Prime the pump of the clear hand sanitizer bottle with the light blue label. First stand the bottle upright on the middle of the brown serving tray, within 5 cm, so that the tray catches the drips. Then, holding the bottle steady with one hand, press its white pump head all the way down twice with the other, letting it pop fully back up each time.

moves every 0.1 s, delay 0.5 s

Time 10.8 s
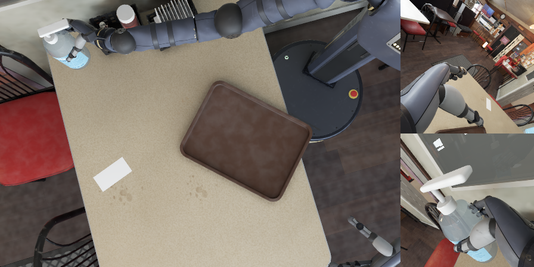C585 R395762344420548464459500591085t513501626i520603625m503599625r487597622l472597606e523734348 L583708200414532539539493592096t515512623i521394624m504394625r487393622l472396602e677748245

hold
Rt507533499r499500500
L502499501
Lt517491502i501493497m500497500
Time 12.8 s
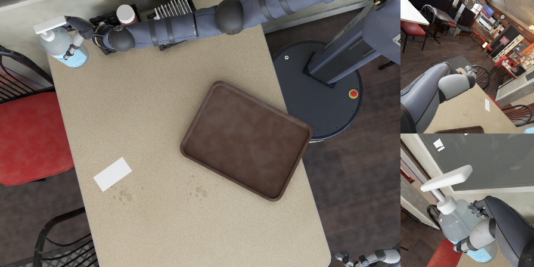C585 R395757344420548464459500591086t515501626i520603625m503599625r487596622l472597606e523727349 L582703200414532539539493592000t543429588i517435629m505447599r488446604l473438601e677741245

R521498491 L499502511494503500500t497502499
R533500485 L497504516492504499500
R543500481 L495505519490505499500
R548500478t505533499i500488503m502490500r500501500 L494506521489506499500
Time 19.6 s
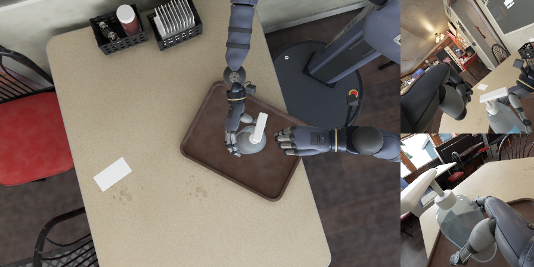C585 R542788268563547438431499428096t515481619i521613620m504613622r487614618l473607600e540735387 L554738268443582503582557496000t521456580i517453624m506456575r490460566l478462560e673744250

Rt500517504i500491503m500495501r500496500l500499501
Rt500526504i500487504m500494501r500497500
Rt501532502i499481504m500492500
Rt501528502m500494500
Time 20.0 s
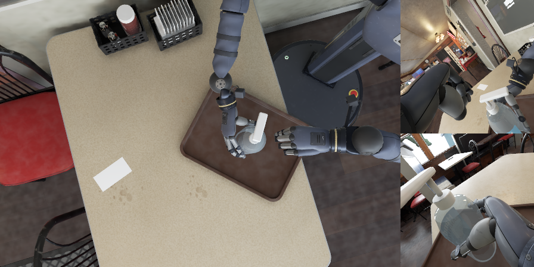C585 R542789268576547455448500414096t515488623i521607624m504608625r487608621l472601604e534733380 L554738267443582503582557496000t521456580i517453624m506456575r490460566l478462560e673744250

Rt501530501i499475503m500491500r500494500l500496502
Rt500529501i500475503
hold
Rt500530501i500481502m500493500r500495501
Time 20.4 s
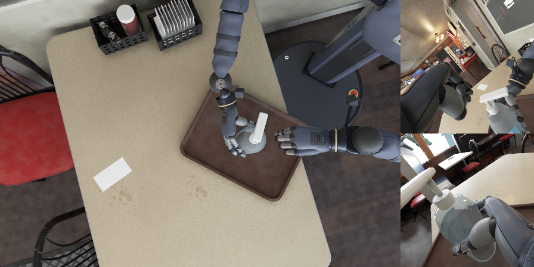C585 R542788268576547455449500414092t515496625i521604625m504601626r487602622l472601604e533733380 L554738268443582503582557496000t521456580i517453624m506456575r490460566l478462560e673744250

hold
L499500500
L492503501
L484508501
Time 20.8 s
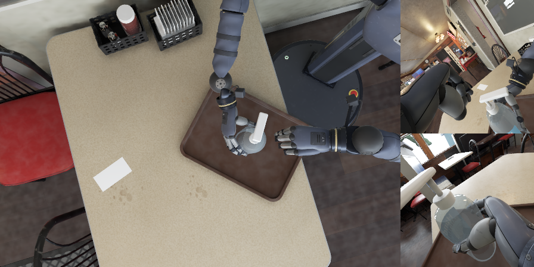C585 R542788268576547455449501414084t515499626i521599626m504597626r487598622l472598606e533733381 L554738268443582503582557496000t521456580i517453624m506456575r490460566l478462560e673744250

L479516501
L479523501
L487523501
L495521500
L499517499
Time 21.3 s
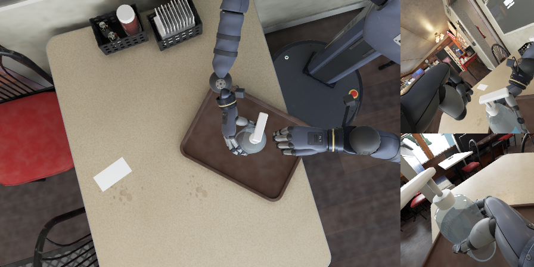C585 R542788268576547455449501414084t515499626i521597626m504597626r487597622l472597606e533733380 L552739268443582503582557496000t521456580i517453624m506456575r490460566l478462560e672744251

L501515500
L501515500
L501516500
L500516500
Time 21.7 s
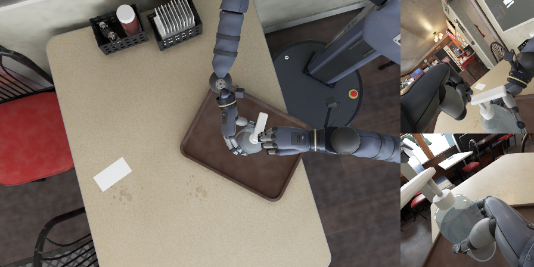C585 R542788268576547455449501414084t515499626i521597626m504597626r487597622l472597606e533733380 L544749268443582503582557496000t521456580i517453624m506456575r490460566l478462560e667745254

L500517500
L500513500
hold
hold
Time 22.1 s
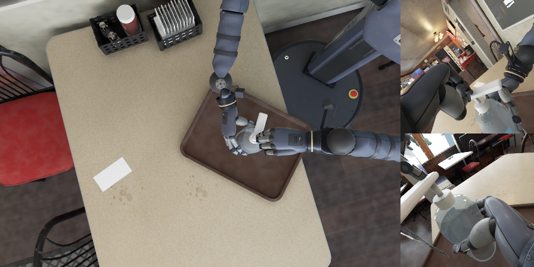C585 R542788268576547455449501414084t515499626i521597626m504597626r487597622l472597606e533733380 L544755268443582503582558496000t521456580i517453624m506456575r490460566l478462560e668747255

hold
hold
hold
hold
